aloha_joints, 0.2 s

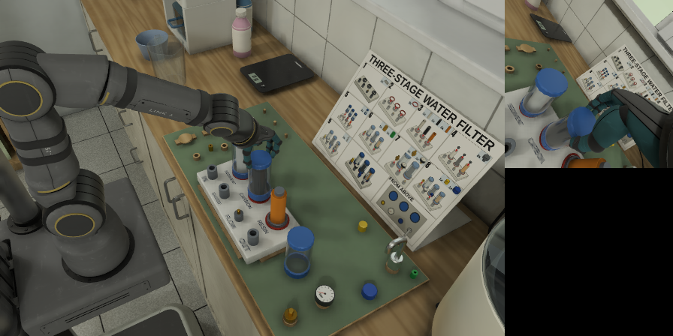R joints 10 -6 3 128 30 26 -45, 444 0 172, 0 0 -100, 97 24 0, 48, tips 13 9 104, 18 70 105, 4 70 105. Torso joints 573. Base. Camera 133 -571 822, 32 61 -72, 89 -46 -1
[0.180, -0.100, 0.048, 2.236, 0.531, 0.453, -0.787, 0.60, 0.013, 0.009, 0.104, 0.018, 0.070, 0.105, 0.004, 0.070, 0.105, 0.573, 0.000, 0.000, 0.000]

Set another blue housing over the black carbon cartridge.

[0.511, -0.156, 0.493, 2.274, -0.035, 0.358, 0.175, 0.41, 0.015, 0.027, 0.102, 0.017, 0.059, 0.104, 0.004, 0.064, 0.104, 0.573, 0.000, 0.000, 0.000]
